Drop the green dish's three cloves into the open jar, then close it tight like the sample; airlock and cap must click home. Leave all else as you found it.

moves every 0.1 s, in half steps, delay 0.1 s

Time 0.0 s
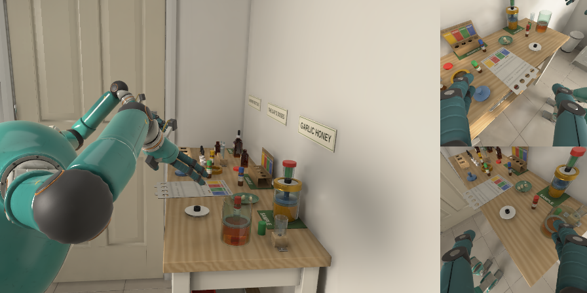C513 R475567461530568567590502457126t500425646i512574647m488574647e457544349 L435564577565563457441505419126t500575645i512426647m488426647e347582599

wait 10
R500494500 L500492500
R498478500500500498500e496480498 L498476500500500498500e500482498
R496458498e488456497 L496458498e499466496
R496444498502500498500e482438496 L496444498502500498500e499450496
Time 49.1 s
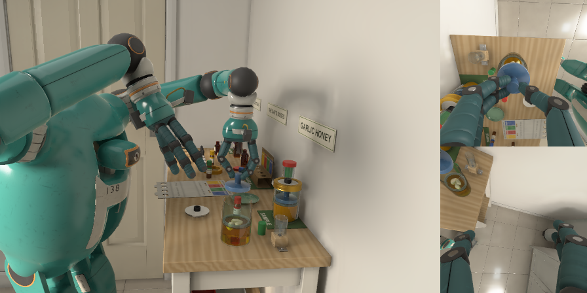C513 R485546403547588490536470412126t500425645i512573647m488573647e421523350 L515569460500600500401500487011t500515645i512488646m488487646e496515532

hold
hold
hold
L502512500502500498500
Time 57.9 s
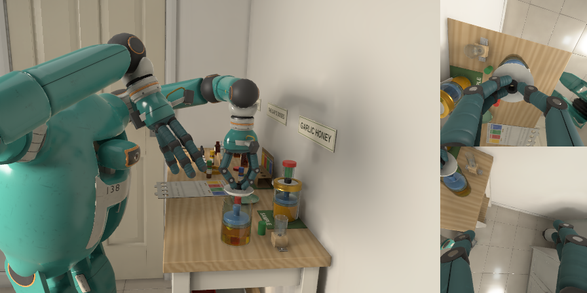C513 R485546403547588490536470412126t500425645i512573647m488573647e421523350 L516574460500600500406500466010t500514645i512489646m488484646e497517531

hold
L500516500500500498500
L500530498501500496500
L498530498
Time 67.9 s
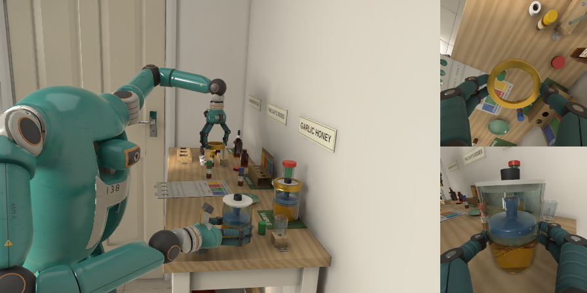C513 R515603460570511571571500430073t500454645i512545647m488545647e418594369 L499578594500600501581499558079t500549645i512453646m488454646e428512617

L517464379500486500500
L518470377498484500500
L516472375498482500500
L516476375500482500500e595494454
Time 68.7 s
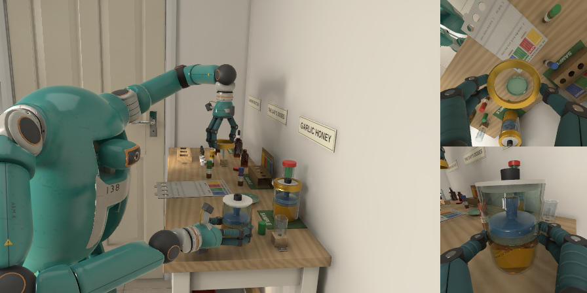C513 R515603460570511571571500430073t500454645i512545647m488545647e418594369 L505565540500600500566500575079t500549645i512453646m488454646e465511602

L516490375500482500500
L516494373498484498500
L516496373498484498500
L516498373498484500500
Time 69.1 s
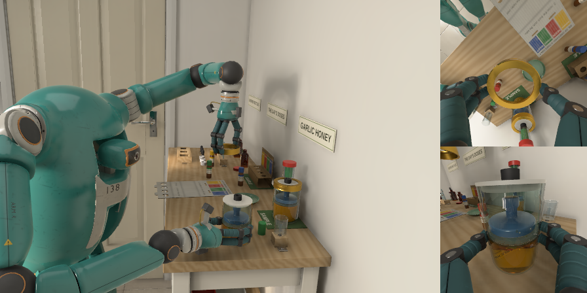C513 R515603460570511571571500430073t500454645i512545647m488545647e418594369 L509563513500600501555500583079t500549645i512453646m488454646e483509581

L516502373500486500500
L514508373500486498500e533494381
L514514375498488498500e523498382
L513522379498490500500
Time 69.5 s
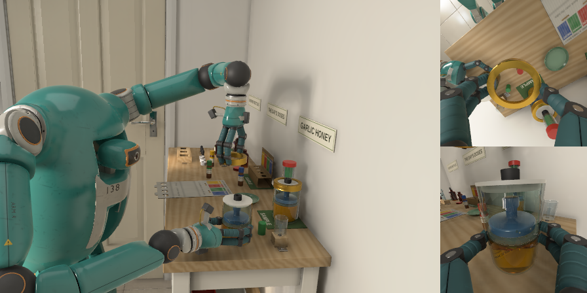C513 R515603460570511571571500430073t500454645i512545647m488545647e418594369 L513564485499600501545499589079t500549645i512453646m488454646e493508556

L514534393498490500500
L511548413498492498500
L506548450
L502538484
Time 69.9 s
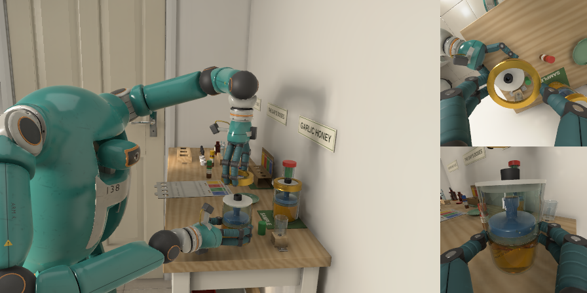C513 R515603460570511571571500430073t500454645i512545647m488545647e418594369 L515571461500600500539500592079t500549645i512453646m488454646e495512533

L502522500
L500508502500500500500
hold
L500500500
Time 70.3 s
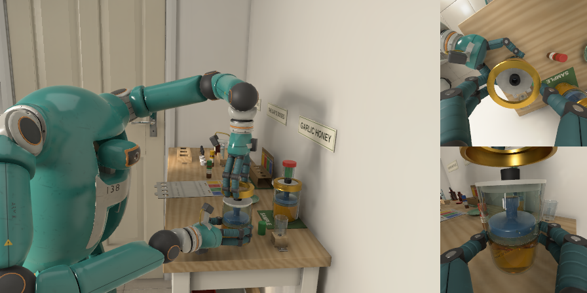C513 R515603460570511571571500430073t500454645i512545647m488545647e418594369 L516576459500600500538500592079t500549645i512453646m488454646e496514531

L500502500
L502516500
L504530501
L504530501
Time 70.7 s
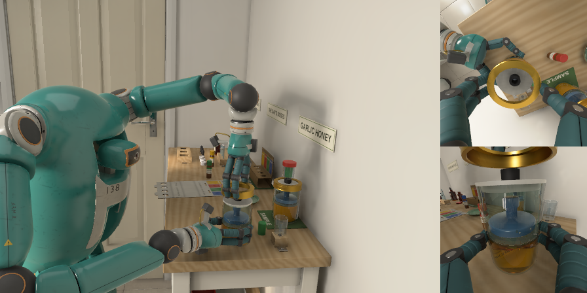C513 R515603460570511571571500430073t500454645i512545647m488545647e418594369 L516578459500600500538500592079t500549645i512453646m488454646e496515531

L502520500
L500518500
L500518500
L500512500
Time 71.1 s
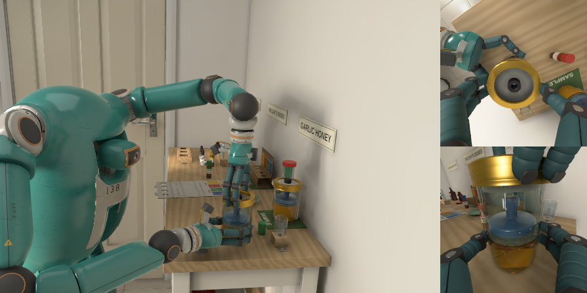C513 R515603460570511571571500430073t500454645i512545647m488545647e418594369 L516583459500600500538500592079t500549645i512453646m488454646e497518531

R500500500
hold
hold
hold
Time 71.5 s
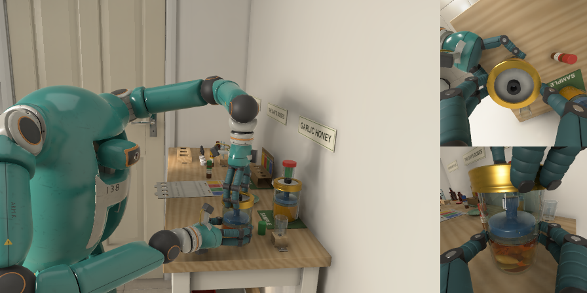C513 R515603460570511571571500430073t500454645i512545647m488545647e418593369 L516584460500600499538501592079t500549645i512453646m488454646e497518531

L500504500502514500500
L500504498502548500500
L500504498502578498500
L500504498500590498500
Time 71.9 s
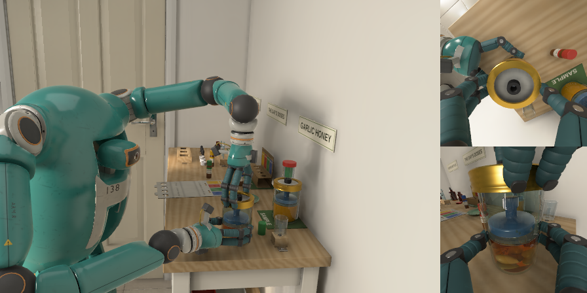C513 R515603460570511571571500430073t500454645i512545647m488545647e418594369 L516584459499600500552501585079t500549645i512453646m488454646e497519531

L500504498502592500500
L500504498502592500500
L498504498500592498500
L498504500500594498500
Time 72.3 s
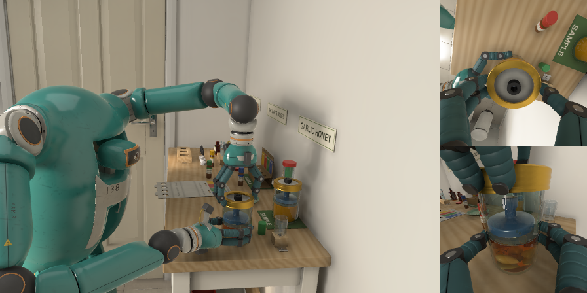C513 R515603460570511571571500430073t500454645i512545647m488545647e418594369 L516584459499600499594501535079t500549645i512453646m488454646e498521531

L498504498500594500500
L500502498500592500500
L498504500500592498500
L498504500500594498500
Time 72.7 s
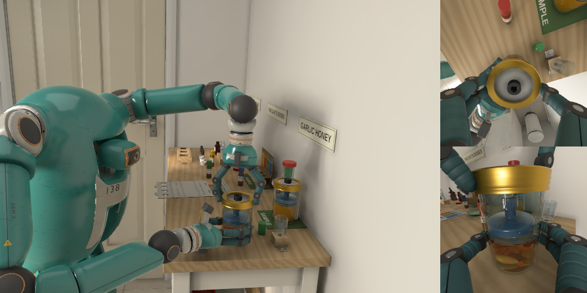C513 R515603460570511571571500430073t500454645i512545647m488545647e418594369 L516584459499600499595500468079t500549645i512453646m488454646e498523532

L500504500500594500500
L500504500500592500500
L498504500500592500500
L498504500500592500500
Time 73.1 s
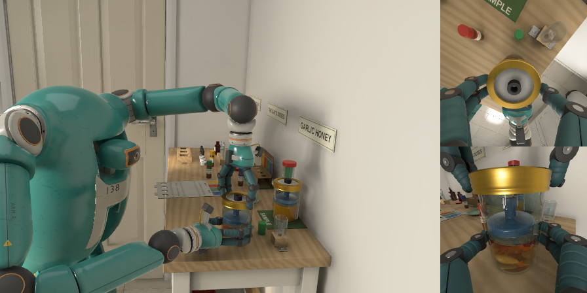C513 R515603460570511571571500430073t500454645i512545647m488545647e418594369 L515584460500600499553499415079t500549645i512453646m488454646e498525532

L500504500500594500500
L500502500500594500500
L498504500500592502500
L500504500500592502500
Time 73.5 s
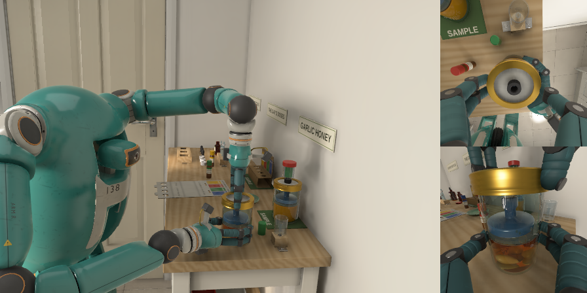C513 R515603460570511571571500430073t500454645i512545647m488545647e418594369 L515584460500600499488499401079t500549645i512453646m488454646e499526533

L500502500500594502500
L500504500500594500500
L500504500500592500500
L500504500500592502500
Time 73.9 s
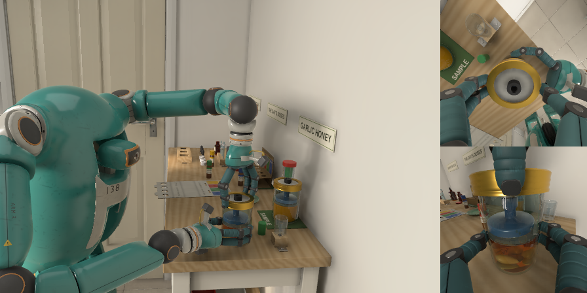C513 R515603460570511571571500430073t500454645i512545647m488545647e418594369 L516584460500600499428499431079t500549645i512453646m488454646e499528533

L500504500500592502500
L500504500500594502500
L500504500500594502500
L500504500500592502500
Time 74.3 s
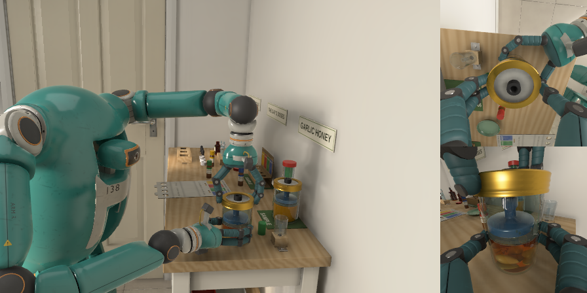C513 R515603460570511571571500430073t500454645i512545647m488545647e418594369 L516584460499600499400499491079t500549645i512453646m488454646e499529533

L500504500500592502500
L500504500502594502500
L500504500502594502500
L500504498502592502500
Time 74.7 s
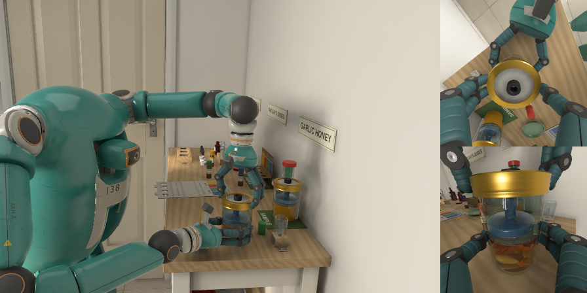C513 R515603460570511571571500430073t500454645i512545647m488545647e418594369 L516584460500600499417500556079t500549645i512453646m488454646e499530532

L500504500502584502500
L500504500502552502500
hold
hold
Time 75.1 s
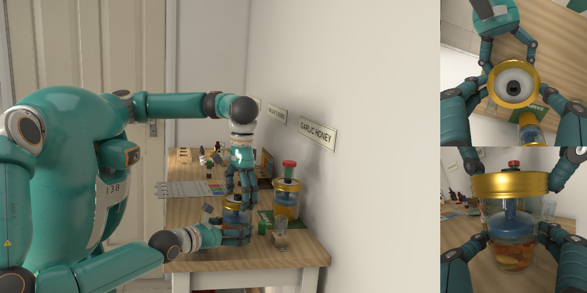C513 R515603460570511571571500430073t500454645i512545647m488545647e418594369 L516585460500600499459501591079t500549645i512453646m488454646e499530532

hold
L500500500500500500500t500453488i500539492m500538492
Lt500476498i500519499m500519499
L500500500502502500500t500501500i500500501m500500501
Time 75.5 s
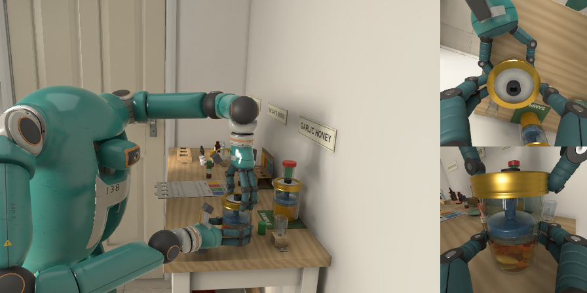C513 R515603460570511571571500430073t500454645i512545647m488545647e418594369 L516585460500600499460501591079t500549645i512453646m488454646e499531532

Lt500502500i500499500m500499500
L498500500t500502500i500498500m500498500
L498500502502500502500t500502500i500497500m500497500
L500500500502494502500t500503500i500495500m500495500
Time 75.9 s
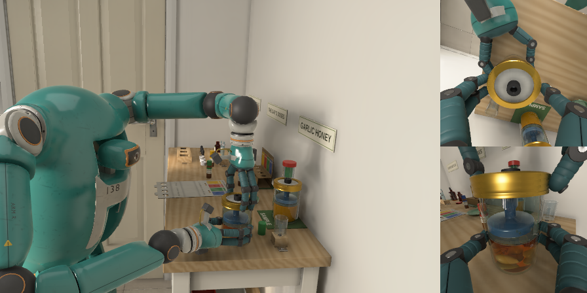C513 R515603460570511571571500430073t500454645i512545647m488545647e418594369 L516584460500600499460501592084t500553645i512451647m488451647e499530532

L500500500502458500500m500495500
L500500500500418498500t500501501i500498500m500497500
L500500500500400498500m500499500
L502500502500396500500t500499500
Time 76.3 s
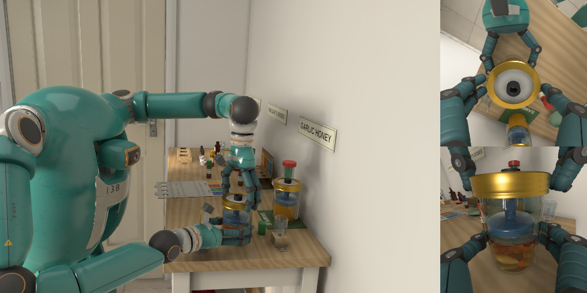C513 R515603460570511571571500430073t500454645i512545647m488545647e418594369 L516584460499600500434499575091t500555645i512447647m488446647e499530532

L500500500500396500500t500499500m500501500
L500500500500396500500
L500500500500398498500
L500500500500398498500
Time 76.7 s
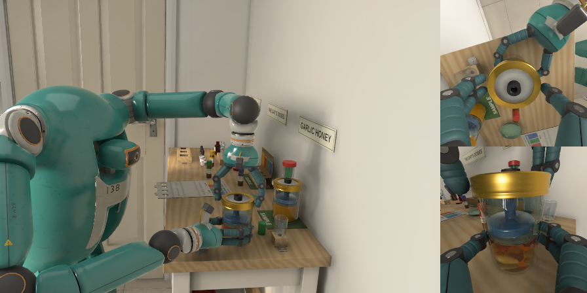C513 R515603460570511571571500430073t500454645i512545647m488545647e418594369 L516584460499600500400499507090t500554646i512447647m488447647e499529532

L500500500500396500500
L500500500500396500500
L500500500500396498500
L498500500500398498500
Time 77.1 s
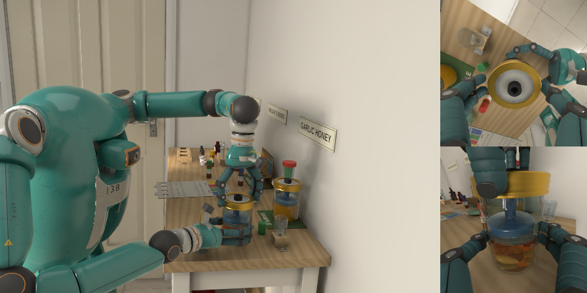C513 R515603460570511571571500430073t500454645i512545647m488545647e418594369 L516584460499600499424499435090t500554646i512447647m488447647e499529532

L500500500498398500500
L500500500498396500500
L500500502500396500500
L500500500500396498500
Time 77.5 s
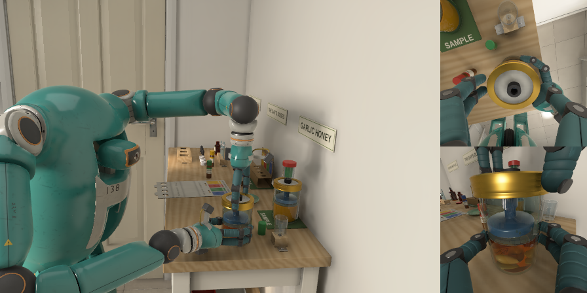C513 R515603460570511571571500430073t500454645i512545647m488545647e418594369 L516584460499600498491498400090t500554646i512447647m488447647e499528533

L500500500500396498500
L500500500500404500500t500496500i500504500m500503500
L500500500500440500500i500505500m500504500
Lt500496500m500504500
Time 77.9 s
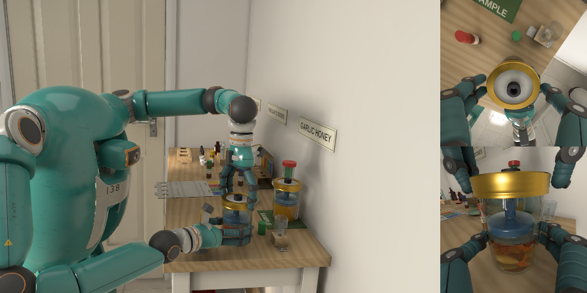C513 R515603460570511571571500430073t500454645i512545647m488545647e418594369 L516584460500600499561499421089t500553646i512447647m488448647e499527533

Lt500497500i500505500m500504500
L500500500500500500500t500494500i500506500m500506500
Lt500475498i500520499m500520499
Lt500458490i500533495m500534495
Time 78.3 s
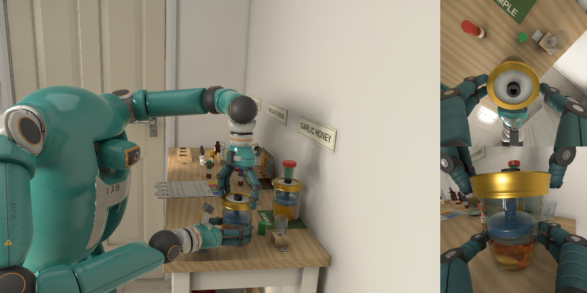C513 R515603460570511571571500430073t500454645i512545647m488545647e418593369 L516584460501600499569499427083t500551645i512451647m488450647e499526533

Lt500453487i500538493m500538493
Lt500451486i500540492m500540492
hold
Lt500452486
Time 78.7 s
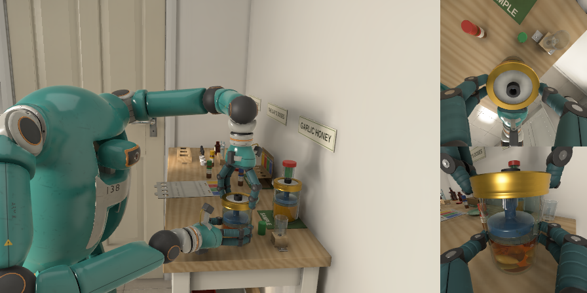C513 R515603460570511571571500430073t500454645i512545647m488545647e418594369 L516584460501600499569499427079t500548645i512452647m488452647e499526533

hold
hold
L500502500500520500500
L500506500500554500500
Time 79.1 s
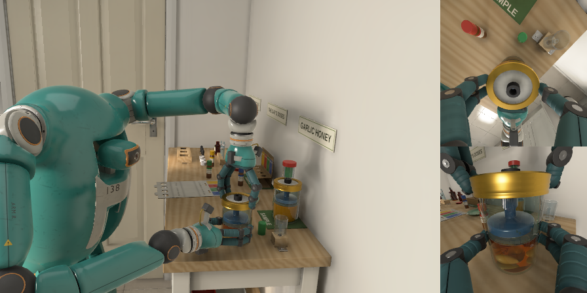C513 R515603460570511571571500430073t500454645i512545647m488545647e418594369 L516584460501600499569499427079t500548645i512452647m488452647e499526533

L500510498502580500500
L500512498502588500500
L500512498502588502500
L500510500502588502500
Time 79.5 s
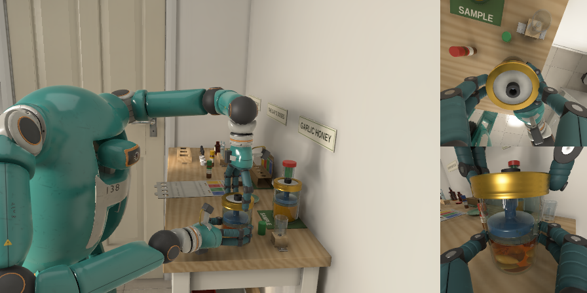C513 R515603460570511571571500430073t500454645i512545647m488545647e418594369 L516585460501600499525499403079t500547645i512452646m488451647e499527532

L500510500502590500500
L500510498502590500500
L500510498502588500500
L500508498502588500500
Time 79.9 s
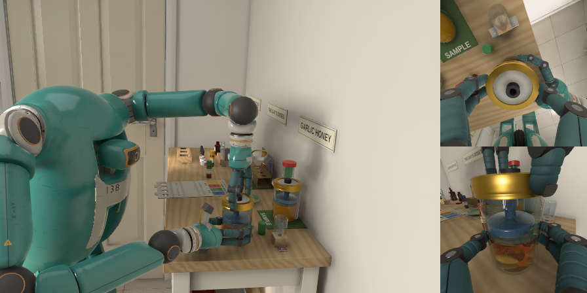C513 R515603460570511571571500430073t500454645i512545647m488545647e418594369 L516585459500600499460499408078t500547645i512452646m488451647e499529532

L500508498502590500500
L498508498502590500500
L498508498500586498500
L500508498500568498500
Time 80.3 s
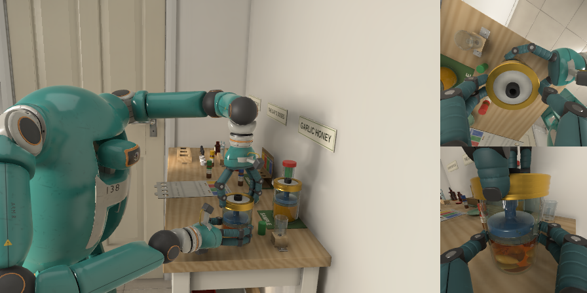C513 R515603460570511571571500430073t500454645i512545647m488545647e418594369 L516585459500600499412499452078t500547645i512452646m488451647e499529532

L500508498502548500500
L500508498502538500500
L500508498500536498500
L500508498500536498500
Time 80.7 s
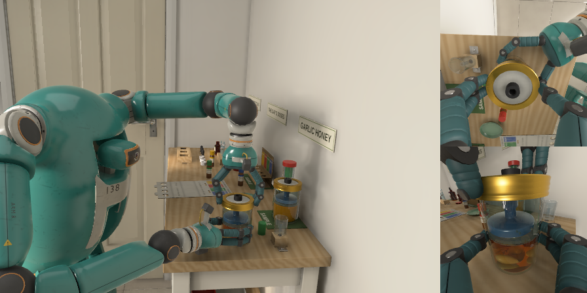C513 R515603460570511571571500430073t500454645i512545647m488545647e418594369 L516585459500600499400500491078t500548645i512452646m488451647e499530532

L500508498500536498500
L500510498500534498500
L500508498500534500500
L500508498500536500500
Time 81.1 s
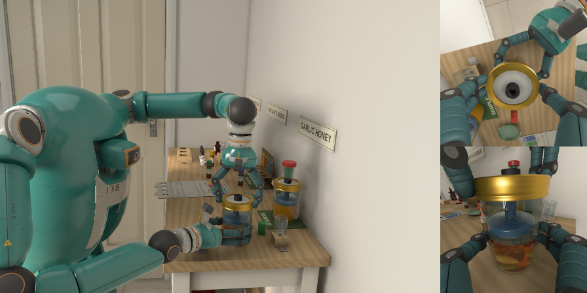C513 R515603460570511571571500430073t500454645i512545647m488545647e418594369 L515585459500600499401501517078t500548645i512452647m488452647e499530532

L500508498500536498500
L498508498500536498500
L498510498500536498500
R500500500500500500500 L500500500500492500500
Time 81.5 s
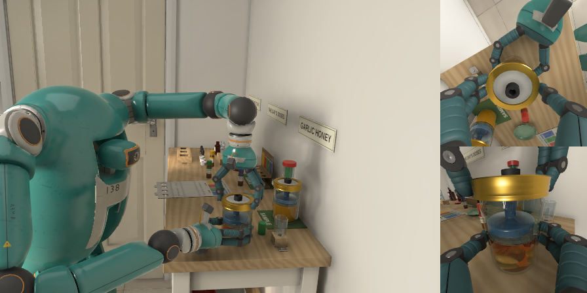C513 R515603460571511570570500429073t500454645i512545646m488545646e417595370 L515585459500600499408501540079t500548645i512452646m488452647e499530532

hold
hold
hold
hold
